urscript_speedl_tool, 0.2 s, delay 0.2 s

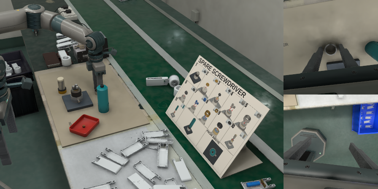R -385 660 714, 0 100 0, 19 0 -98, 128. L -206 870 1323, 0 100 0, 40 0 -92, 55. Base. Camera 897, 0 56 83, 100 0 0

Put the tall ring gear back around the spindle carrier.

speedl(in_tool([0.000, 0.000, 0.000, 0.00, 0.00, 0.00]), a=5) # right
rq_move(0) # right
speedl(in_tool([0.000, 0.000, 0.000, 0.00, 0.00, 0.00]), a=5) # left
rq_move(198) # left
set_base([0.000, 0.000, 0.00])
